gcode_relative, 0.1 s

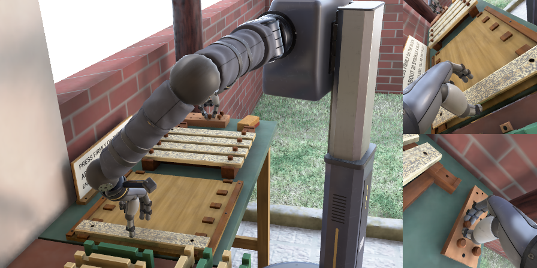R 526 -228 39, 0 0 -100, 96 29 0, 14, tips 15 32 125, 24 62 125, 7 61 126, -10 40 66, -22 39 59. L 263 525 46, 0 0 -100, -28 96 0, 61, tips 15 -9 124, 24 -85 126, 7 -84 125, -10 -40 66, -22 -39 59. Base. Camera -424 1211 691, 52 -76 -39, -83 -55 -5

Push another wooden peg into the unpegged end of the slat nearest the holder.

T1 G91 G1 X0.0 Y0.0 Z0.0 A0.0 B0.0 C0.0 S0.0
T1 M100 (thumb) 0.0 -1.6 -0.4
T1 M100 (middle) -0.5 1.5 0.1
T2 G91 G1 X0.0 Y0.0 Z0.0 A0.0 B0.0 C0.0 S61.3
